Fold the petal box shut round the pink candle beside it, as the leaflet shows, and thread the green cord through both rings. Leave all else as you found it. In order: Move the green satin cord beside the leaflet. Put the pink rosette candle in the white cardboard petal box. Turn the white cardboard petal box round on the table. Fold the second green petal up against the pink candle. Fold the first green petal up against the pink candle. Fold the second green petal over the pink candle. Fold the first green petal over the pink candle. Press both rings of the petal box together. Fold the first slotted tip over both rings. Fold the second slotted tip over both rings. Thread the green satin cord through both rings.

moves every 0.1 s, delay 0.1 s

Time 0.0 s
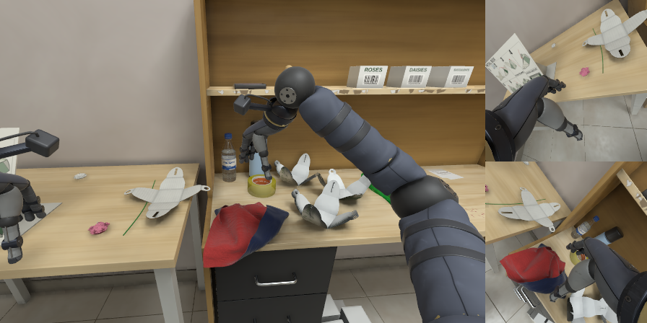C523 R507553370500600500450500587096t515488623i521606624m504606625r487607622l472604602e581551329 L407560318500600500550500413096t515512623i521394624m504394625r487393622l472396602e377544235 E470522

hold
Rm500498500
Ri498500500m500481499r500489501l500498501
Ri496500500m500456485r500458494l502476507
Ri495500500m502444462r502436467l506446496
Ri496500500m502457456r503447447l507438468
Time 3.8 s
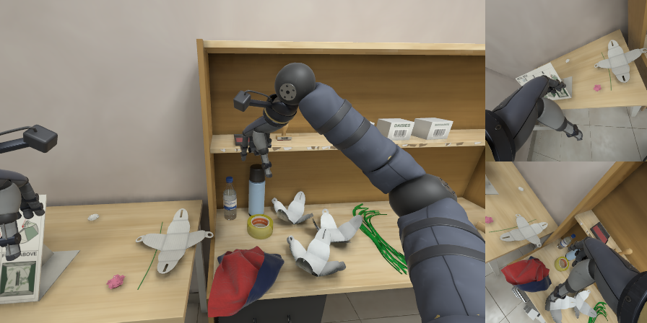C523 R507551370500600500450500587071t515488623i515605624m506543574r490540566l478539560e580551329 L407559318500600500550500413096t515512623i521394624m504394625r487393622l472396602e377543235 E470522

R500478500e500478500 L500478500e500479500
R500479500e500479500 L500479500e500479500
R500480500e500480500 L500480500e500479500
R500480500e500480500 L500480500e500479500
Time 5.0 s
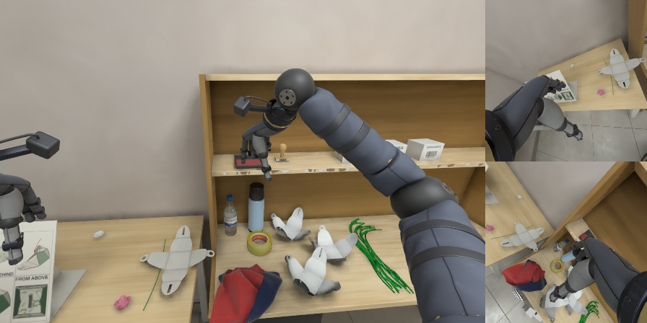C523 R507553370500600500450500587071t515488623i515605624m506543574r490540566l478539560e581551329 L407561318500600500550500413096t515512623i521394624m504394625r487393622l472396602e377545235 E470522

hold
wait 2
Lm500502500
Li498500500m500519499r500511501l500502501
Li496500500m500544485r500542494l502524507
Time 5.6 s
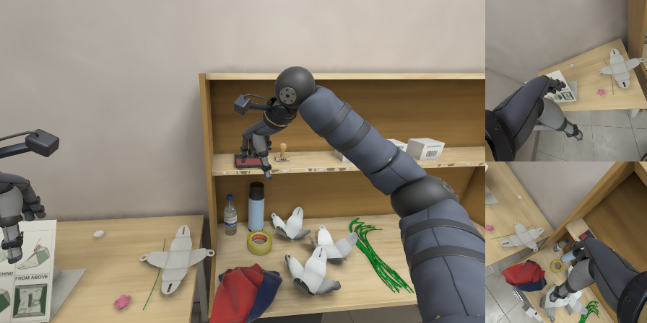C523 R507553370500600500450500587071t515488623i515605624m506543574r490540566l478539560e581551329 L407560318500600500550500413096t515512623i521394624m504395625r487393622l472396602e377545235 E470522

Li495500500m501556462r502564467l506554496
Lm502543456r503553447l507562468
Li498500500m502520467r502525452l504540454
Lm501505486l502514464
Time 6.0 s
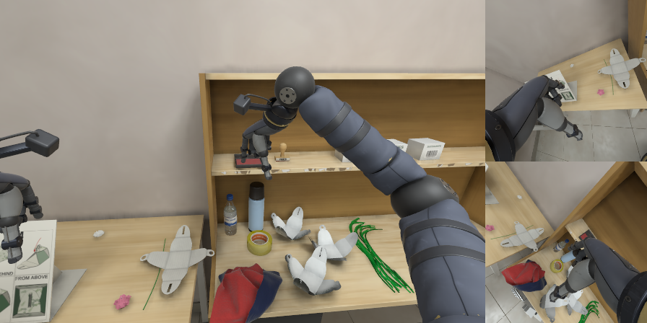C523 R507553370500600500450500587071t515488623i515605624m506543574r490540566l478539560e581551329 L407560318500600500550500413072t515512623i516396624m505454586r490460582l478458588e377545235 E470522

Lm501502493r500500493
Rt500501500i500497501 Lt500499500i500501500m500500495r500500498l501499493
R494509494500497500500t500509501i500486501 L498507494501500499500t500491501i500509501
R484525485500491500500t500511501i500484499 L494518484502500497500t500488501i500511501r500500499
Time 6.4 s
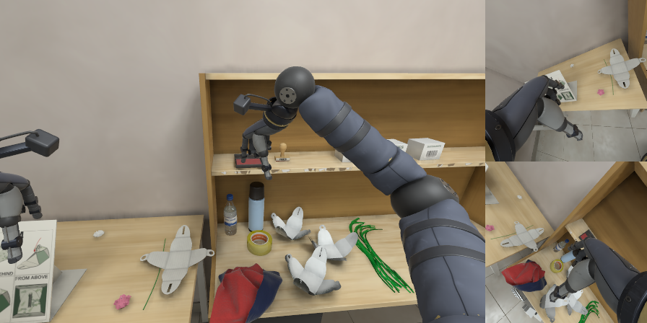C523 R507553370500600500450500586070t515489623i515604624m506543574r490540566l478539560e581552329 L407561317500600500550500413070t515511623i516396624m506457575r490460567l479461561e376545234 E470522

R476536478500487500500t500514500i500486496 L491527477502500496500t500485501i500514501
R474538476500487500500t500512494i500488485 L490529475502500496500t500494501i500506501r500500499
R474538476500487500500t500513487i501488484 L490528475502500496500t499496500i499505500
R476538477500486500500t501512484i501490488 L492528476502500496500t500497500i500503500e488517464
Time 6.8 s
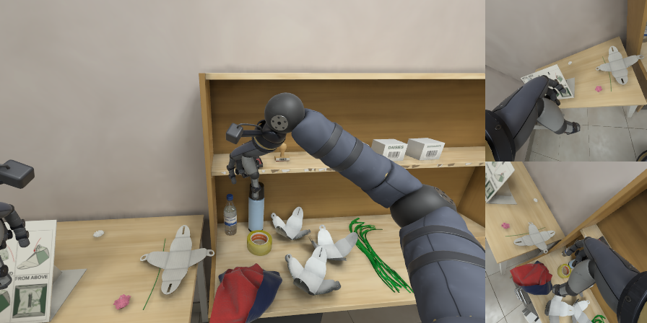C523 R497568361500600500435500576042t515505622i516582616m506544574r490540566l478539560e583559329 L404572308505600504550500413050t515498625i516409626m506456574r490460566l479461559e370554221 E470522

R476538477500486500500t501511487i501490495 L492528477502500496500t500492500i500507500m500500498r500500499l500500499e490513462
R476538477500487501500t501513493i501490499 L492528476502500496500t500499500i500501500m500500501r500500501l500501500e492515462
R475539476499487501500i501488500 L491528476502500495500t500500499m500500501l500500501e494515462
R475538477500486500500t501511499i501495500e491515503 L491528476502500495500t500502500m500500501r500500501
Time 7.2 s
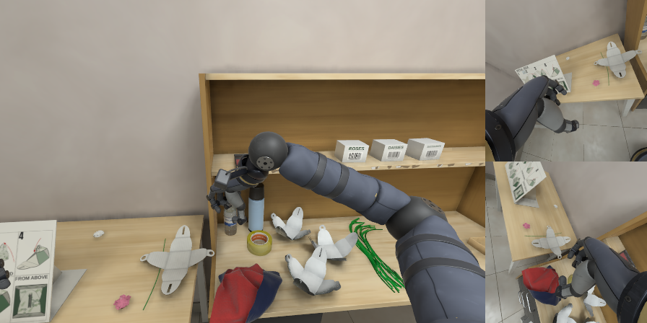C523 R487584351500600500421500562021t517520607i517569608m506543574r490540566l478539560e580566329 L400584298511599507550500413043t515493625i515414626m506457574r490460566l478461559e367561205 E470522

R475538477500486500500i501495500e489513503 L491528476502500496500
R475538477500487500500t501506500 L491528476502500496500i500499500
R475539477500487501500t500502500i500499499 L491529476502500496500
R476538477500487501500t499497500i500496499m500500499r500500499l501500499 L491529476502500496500
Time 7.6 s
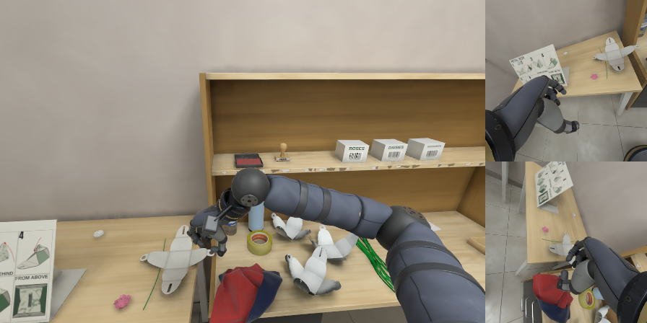C523 R476601341500600500411500545008t518530606i518563608m506543574r490540566l478539560e575573331 L397596288517598510550500413046t515495625i515412625m506456574r490460567l478461560e367564187 E470522

R476538477500486500500t500499500i500499500m500500501l501500500 L491528476502500496500
R475538477500486500500i500499500m500500501 L492528476502500496500
R475538477500487500500t501504499i501498499m500500499r500500499l500500499 L492529477503500496500
R475538477500487500500t500501500i500499500m500501500r500500501l499500500 L491529477503500496500
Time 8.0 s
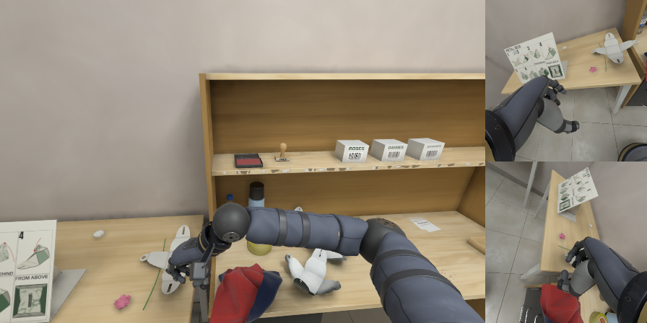C523 R465617331500600500403500526008t517529606i518562608m506543574r490540566l479539560e567582331 L394608278523596513550500413046t515495625i515412625m506456574r490460567l478461560e371564171 E470522

R475538477500487501500t500502499i500497499m500500499r500500499l500500499 L491528476502500495500
R475538477500487501500t500500501i499501501m500500501r500500501l500500501 L491528476502500496500
R482529483500490500500t500501501 L493521482502500497500
R492513492500495500500t500501501
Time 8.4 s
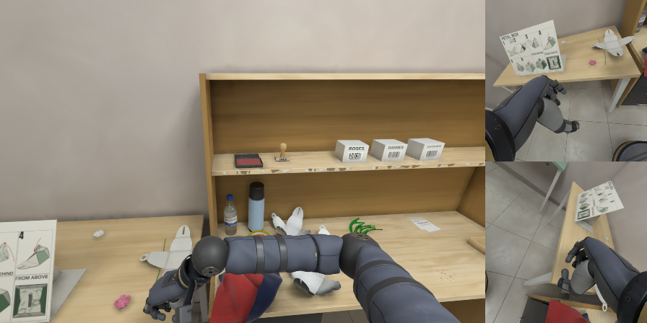C523 R455633321500600500400500507006t518531606i518561607m506543574r490540566l478539559e558590331 L390620269529594517550500413046t515495625i515412625m506456574r490460567l478461560e376561160 E470522

Rt500501500 L500501499
hold
hold
L500500500
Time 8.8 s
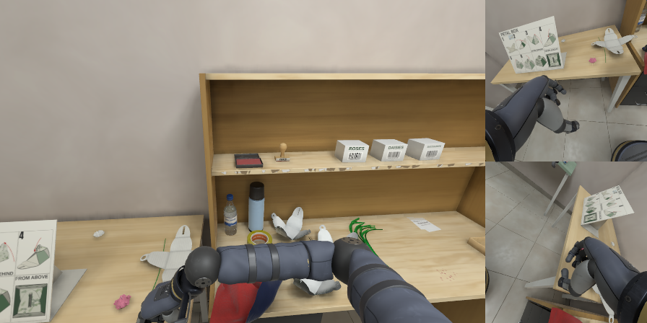C523 R454635320500600500400500505006t518532607i518562608m506543574r490540566l478539560e557590330 L390621268529594517550500413046t515495625i515412625m506456574r490460567l478461560e376561159 E470522

B501500500
B508500500
B519500500
B533500500
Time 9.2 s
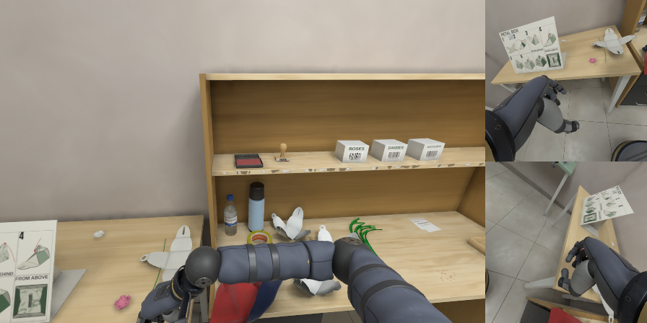C523 R454634321500600501400500505006t518532607i518562608m506543574r490540566l478539560e556591333 L390621268529594518550501413046t515495625i515412625m506456574r490460567l478461560e375561162 E470522

B545500500
B554500499
B560500499
B564500499
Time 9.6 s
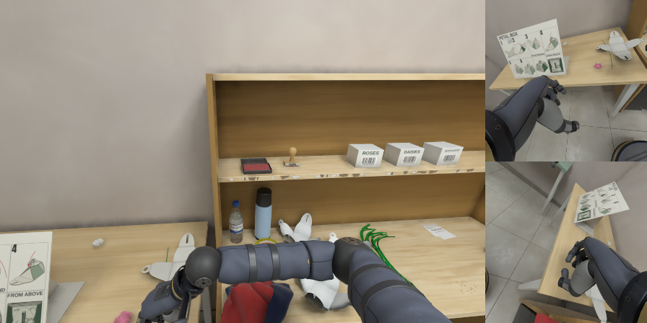C523 R454635321500600500400500505006t518532607i518562608m506543574r490540566l478539560e556590333 L390621268529594517550500413046t515495625i515412625m506456574r490460567l478461560e374561162 E470522

B564500499
B562500499
B557500500
B549500500
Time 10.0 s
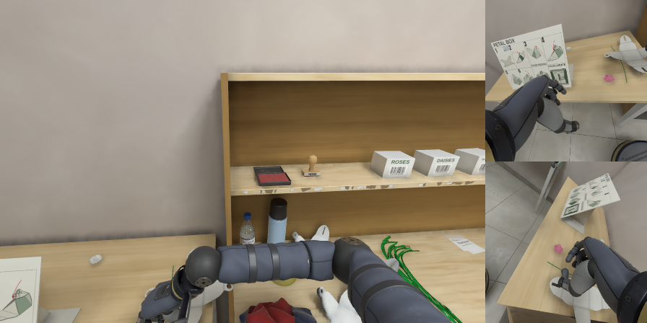C523 R454635320500600500400500505006t518532607i518562608m506543574r490540566l478539560e556590333 L390621268529594517550500413046t515495625i515412625m506456574r490460567l478461560e375561162 E470522

B538500500
B526500500
B513500500
hold
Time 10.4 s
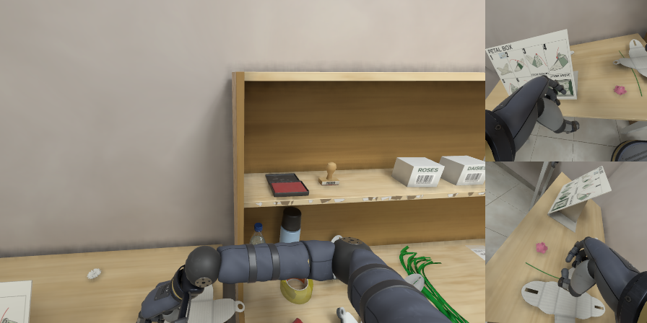C523 R454635320500600500400500505006t518532607i518562608m506543574r490540566l478539560e558590330 L390621267530594517550500413046t515495625i515412625m506456574r490460567l478461560e376561159 E470522

hold
hold
hold
hold
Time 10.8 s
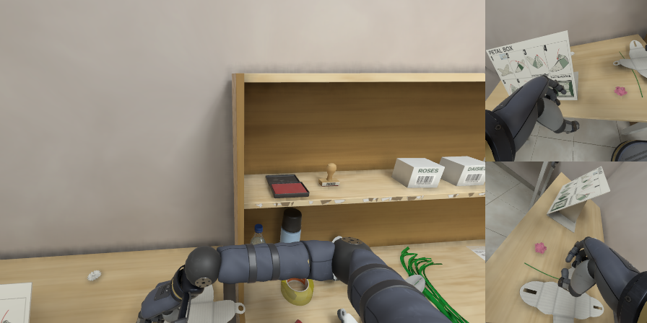C523 R454635321500600500400500505006t518532607i518562608m506543574r490540566l478539560e557590331 L390621268529594517550500413046t515495625i515412625m506456574r490460567l478461560e376561160 E470522

E504504
E521524
E548554
E575584
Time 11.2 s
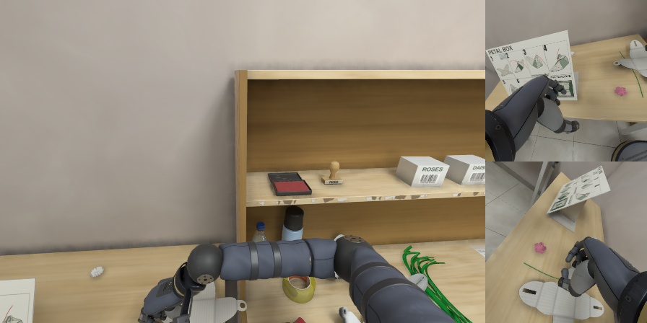C526 R458633323500600500400500509006t518532607i518562608m506543574r490540566l478539560e562589328 L392620273530594516546500411046t515495625i515412625m506456574r490460567l478461560e373559165 E473525

E588599
E583593
E560566
hold
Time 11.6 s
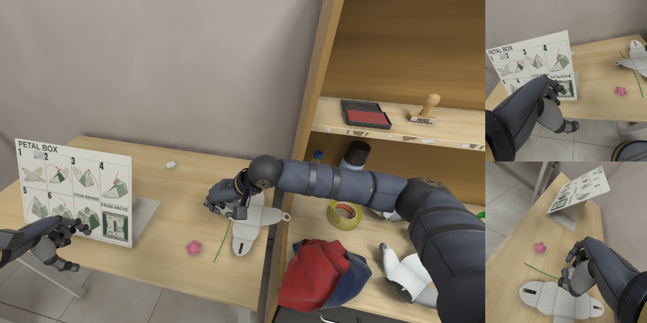C548 R495623335500600500409500542006t518532607i518562608m506543574r490540566l478539560e594579305 L415610311534594505513500401046t515495625i515412625m506456574r490460567l478461560e362549216 E493547

hold
hold
hold
hold
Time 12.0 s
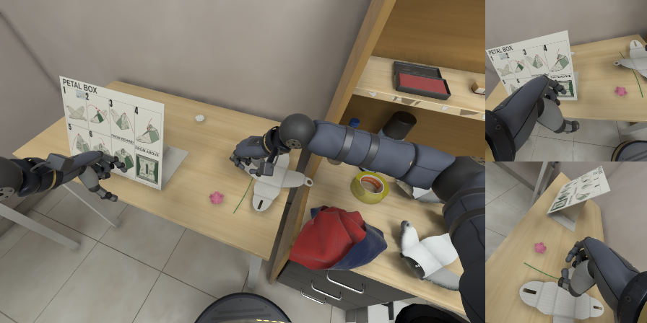C553 R503621337500600500413500549006t518532607i518562608m506543574r490540566l478539560e600577299 L422608319534594502506500400046t515495625i515412625m506456574r490460567l478461560e361547228 E497552

hold
R493514491500499500500
R487529482
R485536479500498500500
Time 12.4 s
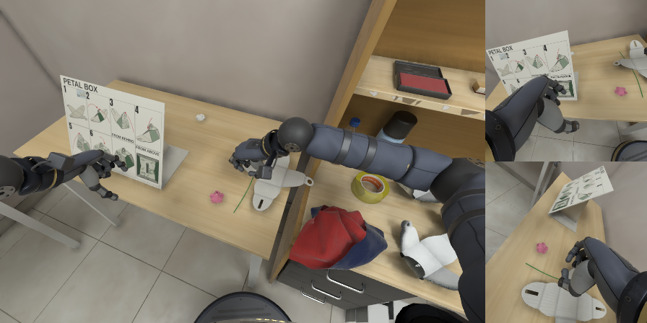C553 R501627333500600500413500549006t518532607i518562608m506543574r490540566l478539560e599581298 L422608319534594502506500400046t515495625i515412625m506456574r490460567l478461560e361547228 E497552

R486535481
R489534485500499500500
R493532490500499500500
R497531496
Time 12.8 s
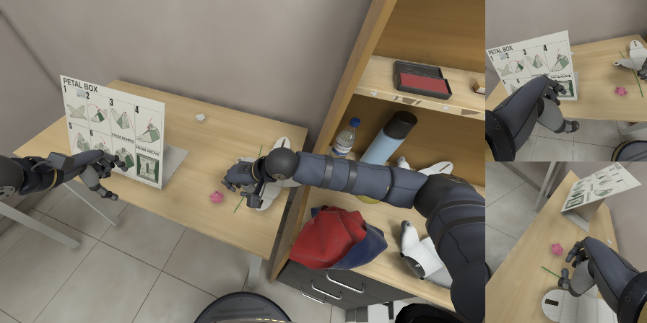C553 R496642327500600500412500547006t518532607i518562608m506543574r490540566l478539560e595589296 L422608319534594502506500400046t515495625i515412625m506456574r490460567l478461560e361547228 E497552

R499528498
R500517499
R501506500
hold
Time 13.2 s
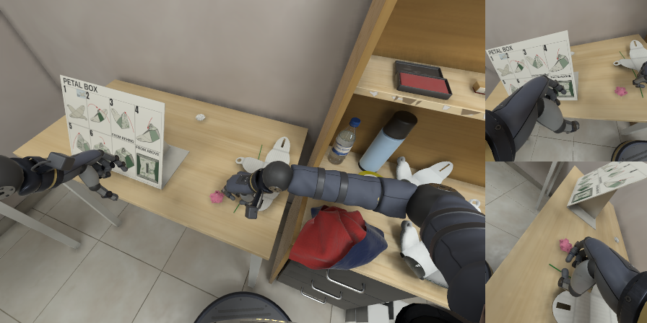C553 R496650326500600500412500547006t518532607i518562608m506543574r490540566l478539560e594592294 L422608319534594502506500400046t515495625i515412625m506456574r490460567l478461560e361547228 E497552

R500500500
R500502500
R500512500
R500523500
R500524500
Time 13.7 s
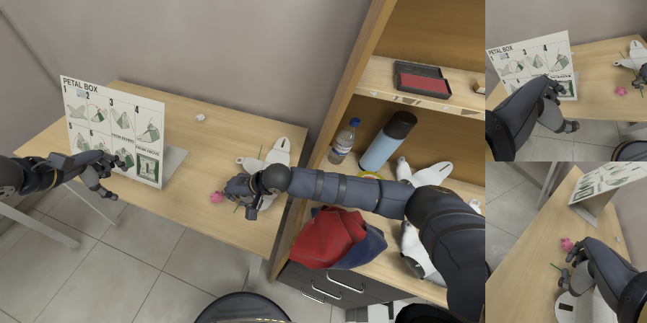C553 R496655327500600500412500547006t518532607i518562608m506543574r490540566l478539560e593594293 L422608319534594502506500400046t515495625i515412625m506456574r490460567l478461560e361547228 E497552

R500519500
R500510500
hold
hold
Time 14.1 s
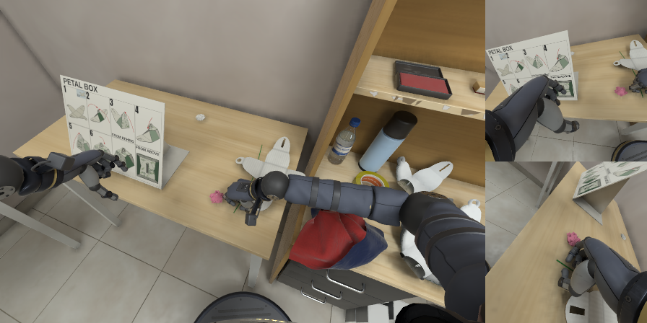C553 R496660326500600500412500547006t518532607i518562608m506543574r490540566l478539560e592596291 L422608319534594502506500400046t515495625i515412625m506456574r490460567l478461560e361547228 E497552

Rt500504500i501496500
Rt500505500i501495500
Ri501495500
Ri500495500
Ri500495500
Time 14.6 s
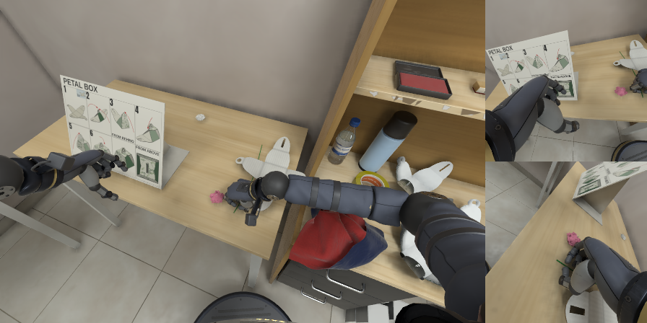C553 R496660326500600500412500547000t518536607i519557608m506543574r490540566l478539560e592596291 L422608319534594502506500400046t515495625i515412625m506456574r490460567l478461560e361547228 E497552

Rt500501500i500495500
Rt500502500i501496500
Rt500503500
Rt500504500i501495499
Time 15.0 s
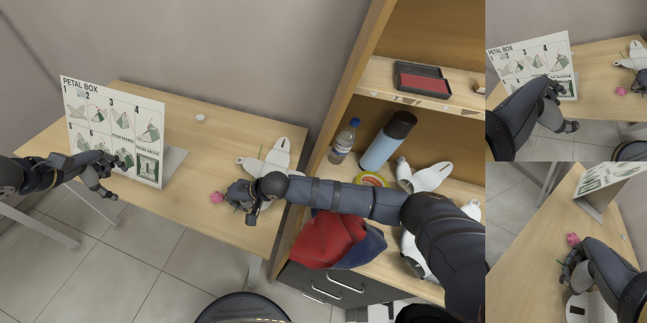C553 R496660326500600500412500547000t518538607i519552608m506543574r490540566l478539560e592596291 L422608319534594502506500400046t515495625i515412625m506456574r490460567l478461560e361547228 E497552

Rt500505499i500495498
hold
Rt500501499i500499498
R500499500t501503498i501496497m500500499r500500499l501500499
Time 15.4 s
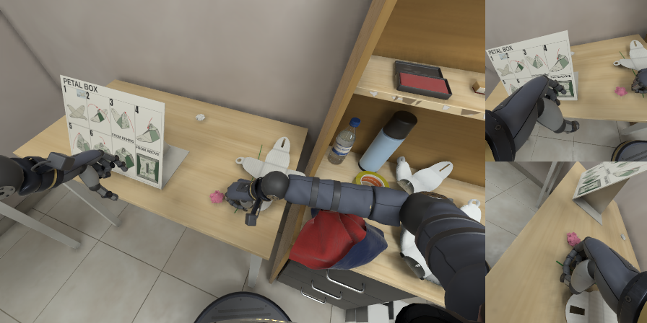C553 R496660326500600500412500547000t517540607i519551609m506543574r490540566l478539560e592596291 L422608319534594502506500400046t515495625i515412625m506456574r490460567l478461560e361547228 E497552

R500496500t501505497i501495496m500500497r500500497l501500497e501496503
R500492500
R500490500m500500497r500500497
R500488500m500500497r500500497l501500497
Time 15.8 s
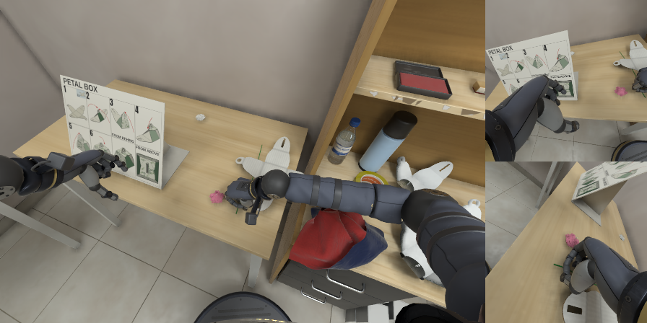C553 R496657326500600500412500547000t518540607i519550607m506543571r490540563l479539557e593595292 L422608319534594502506500400046t515495625i515412625m506456574r490460567l478461560e361547228 E497552

R500486500m500500497r500500497
R500486500i501497498m500500497r500500497
R500491500m500500497r500500497l500501498
R500496500m500500497r500501498
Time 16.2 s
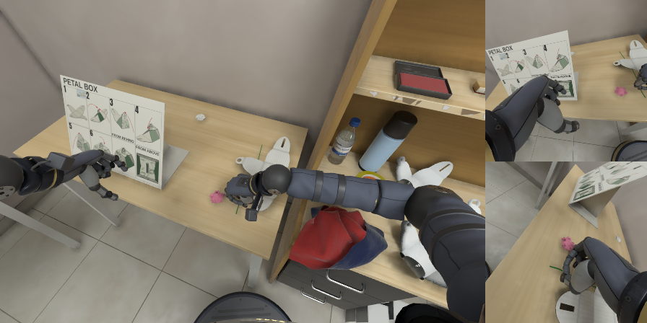C553 R496652326500600500412500547000t517540607i520551608m506543567r490540560l479539554e594593293 L422608319534594502506500400046t515495625i515412625m506456574r490460567l478461560e361547228 E497552

Rt500502499i500498499m500501498
Rm500501500r500502500l500501500
R500501500i500499499
R501507499500497500500t501499499i500502499m500500502r500500501l500500501
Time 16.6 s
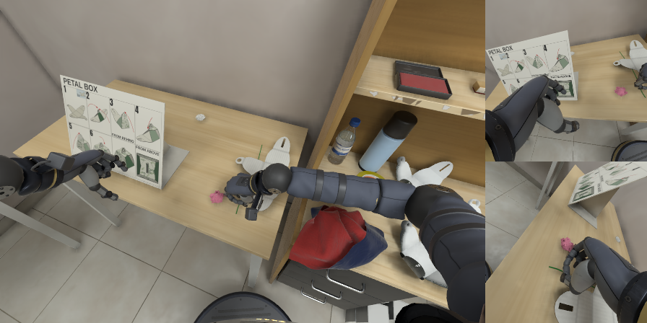C553 R496652327500600500412500547000t517540607i519551608m506544566r490541559l479541554e594593293 L422608319534594502506500400046t515495625i515412625m506456574r490460567l478461560e361547228 E497552

R501513499500495500500t500495500i499507500m500500502r500498503l501499504
R502515499500495500500t500491501i498511500m500498505r500497504l500499503
R501514499500496501500t500493500l500500503
R500513499m500499504r500500502l500500502
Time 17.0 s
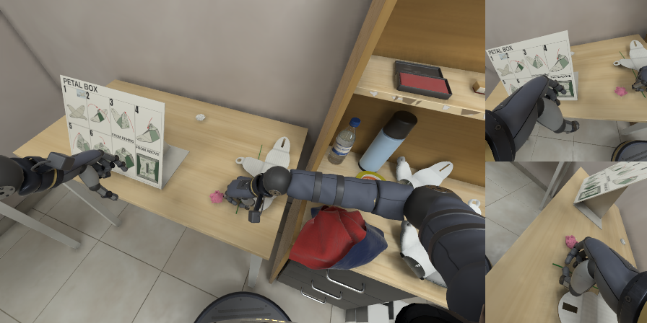C553 R496657326500600500409500541004t517533607i518561608m506543570r490539563l478540557e594594293 L422608319534594502506500400046t515495625i515412625m506456574r490460567l478461560e361547228 E497552

R500511499
R500507499m500500502r500501501
Rm500501502r500501501l500500501
Rr500501502l500499501
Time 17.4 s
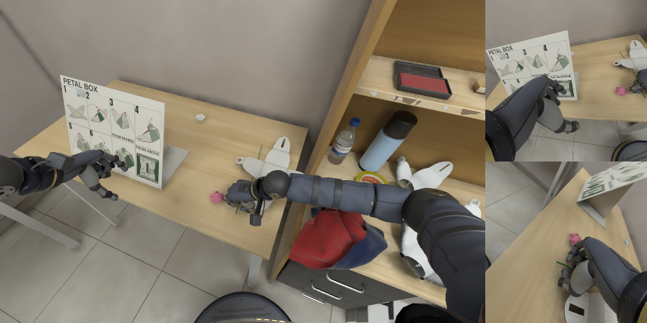C553 R496660326499600500408499540006t517532606i518562607m506543573r490540565l478540559e593595292 L422608319534594502506500400046t515495625i515412625m506456574r490460567l478461560e361547228 E497552

Rt500503499i500498499m500501500r500501501
Rt501505498i501495498m500500497r500501498l500500498
Rr500500497l501500497
Rt500503499i500497499m500500497
Ri500499500m500500497r500500497l501501498
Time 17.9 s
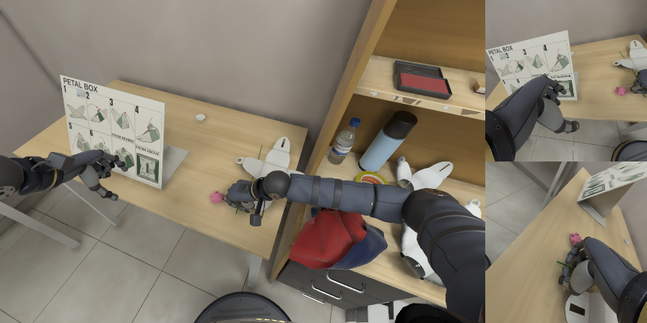C553 R496661326500600500409500540000t518536604i519558605m506543570r491540563l479539557e593595292 L422608319534594502506500400046t515495625i515412625m506456574r490460567l478461560e361547228 E497552

Rm500500497l501501498
Rt500501500i500499501m500500497r500500497l500500498
R500499500m500500497r499500497l500500498
R500496500t500502500i500498500m500500497l500500498
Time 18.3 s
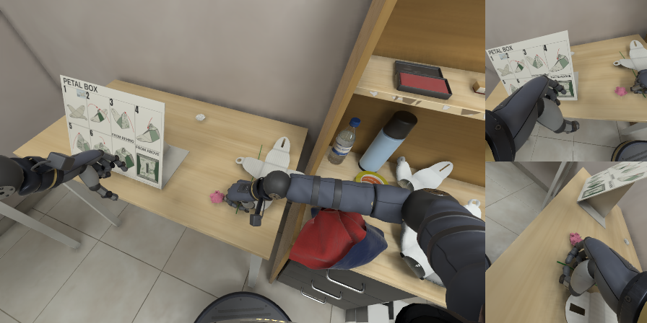C553 R496660326500600500408500540000t518537604i519557606m507543567r490540560l479540554e593595292 L422608319534594502506500400046t515495625i515412625m506456574r490460567l478461560e361547228 E497552

R500492500i500498500m500501498r500501498l500501498
R500489500t500502500r500501499
R500488500t500500502i500499502m500500509r500500508l500499507
R500492500t500502502i500497502
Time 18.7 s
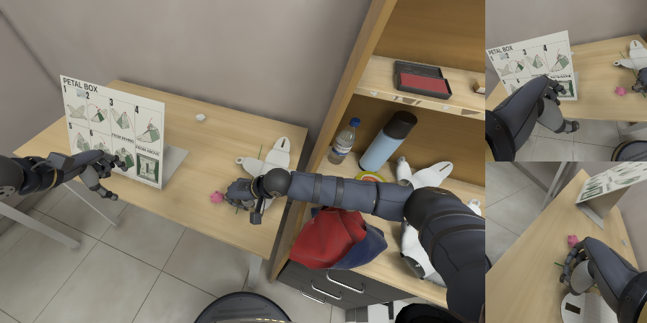C553 R496656326500600500408499540000t518539605i519556607m507544566r490541559l479540554e594593293 L422608319534594502506500400046t515495625i515412625m506456574r490460567l478461560e361547228 E497552

hold
Rt500504501i501496500r500500502
R500501500500499501500t499494500i499506500
R500505500501495503500t500493500i499507499
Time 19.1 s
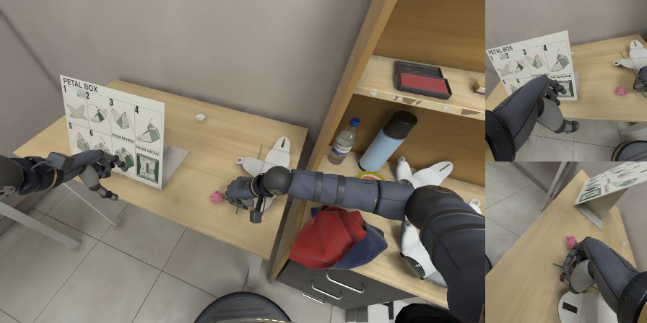C553 R496656326499600500408499540000t518540607i519554608m507543574r490540566l478539560e594593293 L422608319534594502506500400046t515495625i515412625m506456574r490460567l478461560e361547228 E497552

R500508500502492504500
R500508500502494503500
R500507500
R500506499500499500500
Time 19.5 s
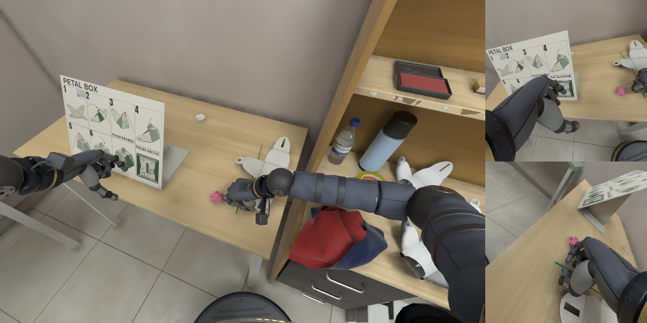C553 R496659326495600502406495532003t518534607i518560607m507543574r490540566l478539560e595593293 L422608319534594502506500400046t515495625i515412625m506456574r490460567l478461560e361547228 E497552

R499504500
hold
hold
Rt500505500i501496500
hold
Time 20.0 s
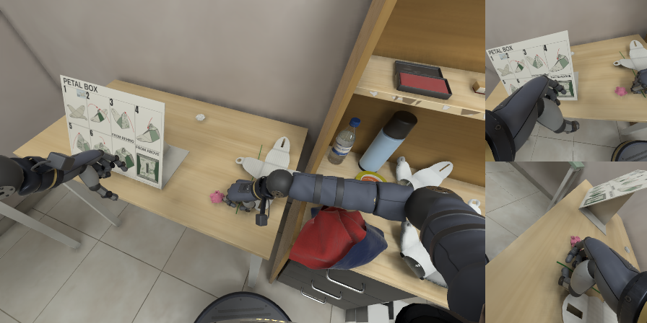C553 R496660326495600502405495532003t518534606i518560607m507543574r490540566l478539560e594593293 L422608319534594502506500400046t515495625i515412625m506456574r490460567l478461560e361547228 E497552

Ri501496500
Ri500495500
hold
Rt500501500i500496500
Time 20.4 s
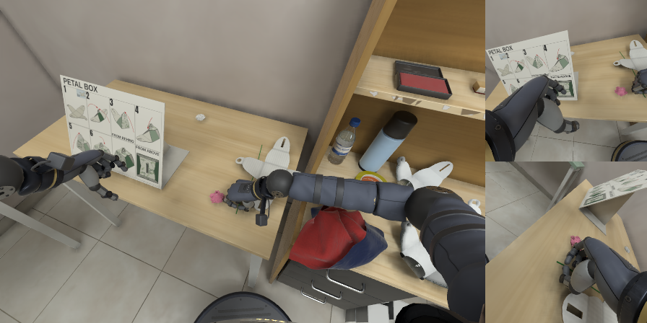C553 R496660326495600502405495532000t518539606i519555608m507543574r490540566l478539560e594593293 L422608319534594502506500400046t515495625i515412625m506456574r490460567l478461560e361547228 E497552

Rt499503500i500497500
hold
Rt500504500i501495499
Rt500505500
hold
